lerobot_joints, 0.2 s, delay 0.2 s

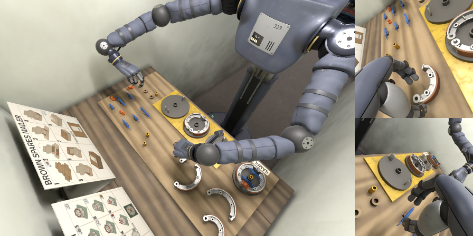R joints 61 48 -66 46 120 -100 -124, 523 -370 144, 1 24 -97, -44 87 21, 31, tips 15 24 124, 24 70 125, 7 70 126, -10 41 66, -21 39 59. L joints 50 20 -53 67 77 -72 -51, 569 67 86, -8 5 -100, -13 99 6, 46, tips 15 -16 125, 23 -77 125, 7 -77 125, -10 -40 66, -21 -39 60. Torso joints 786. Base. Camera 806 240 800, -39 -40 -83, -75 66 3
{"right_j1.pos": 61.3, "right_j2.pos": 47.8, "right_j3.pos": -65.8, "right_j4.pos": 45.7, "right_j5.pos": 119.6, "right_j6.pos": -100.3, "right_j7.pos": -123.7, "right_grip.pos": 32, "right_thumb_x.pos": 14.8, "right_thumb_y.pos": 23.8, "right_thumb_z.pos": 124.5, "right_index_x.pos": 23.5, "right_index_y.pos": 69.9, "right_index_z.pos": 125.4, "right_middle_x.pos": 6.6, "right_middle_y.pos": 69.7, "right_middle_z.pos": 125.5, "right_ring_x.pos": -9.8, "right_ring_y.pos": 40.6, "right_ring_z.pos": 66.1, "right_little_x.pos": -21.4, "right_little_y.pos": 39.0, "right_little_z.pos": 59.3, "left_j1.pos": 50.0, "left_j2.pos": 20.1, "left_j3.pos": -53.4, "left_j4.pos": 66.7, "left_j5.pos": 76.8, "left_j6.pos": -72.1, "left_j7.pos": -51.4, "left_grip.pos": 48, "left_thumb_x.pos": 15.1, "left_thumb_y.pos": -16.3, "left_thumb_z.pos": 124.7, "left_index_x.pos": 23.4, "left_index_y.pos": -76.7, "left_index_z.pos": 125.1, "left_middle_x.pos": 6.5, "left_middle_y.pos": -77.3, "left_middle_z.pos": 125.2, "left_ring_x.pos": -9.7, "left_ring_y.pos": -39.9, "left_ring_z.pos": 66.2, "left_little_x.pos": -21.1, "left_little_y.pos": -38.8, "left_little_z.pos": 59.5, "t1.pos": 786.2, "forward.pos": 0.0, "left.pos": 0.0, "turn_left.pos": 0.0}

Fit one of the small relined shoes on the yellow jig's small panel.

{"right_j1.pos": 61.4, "right_j2.pos": 47.7, "right_j3.pos": -65.8, "right_j4.pos": 45.3, "right_j5.pos": 119.6, "right_j6.pos": -100.4, "right_j7.pos": -123.9, "right_grip.pos": 32, "right_thumb_x.pos": 14.8, "right_thumb_y.pos": 23.0, "right_thumb_z.pos": 124.5, "right_index_x.pos": 23.5, "right_index_y.pos": 69.1, "right_index_z.pos": 125.3, "right_middle_x.pos": 6.6, "right_middle_y.pos": 70.5, "right_middle_z.pos": 125.5, "right_ring_x.pos": -9.8, "right_ring_y.pos": 40.6, "right_ring_z.pos": 66.3, "right_little_x.pos": -20.7, "right_little_y.pos": 39.1, "right_little_z.pos": 58.8, "left_j1.pos": 45.4, "left_j2.pos": 23.1, "left_j3.pos": -52.1, "left_j4.pos": 73.1, "left_j5.pos": 72.9, "left_j6.pos": -64.4, "left_j7.pos": -46.4, "left_grip.pos": 32, "left_thumb_x.pos": 15.2, "left_thumb_y.pos": -25.1, "left_thumb_z.pos": 123.6, "left_index_x.pos": 23.4, "left_index_y.pos": -72.0, "left_index_z.pos": 125.2, "left_middle_x.pos": 6.5, "left_middle_y.pos": -71.6, "left_middle_z.pos": 124.7, "left_ring_x.pos": -9.8, "left_ring_y.pos": -40.4, "left_ring_z.pos": 65.3, "left_little_x.pos": -20.8, "left_little_y.pos": -38.7, "left_little_z.pos": 59.5, "t1.pos": 786.2, "forward.pos": 0.0, "left.pos": 0.0, "turn_left.pos": 0.0}
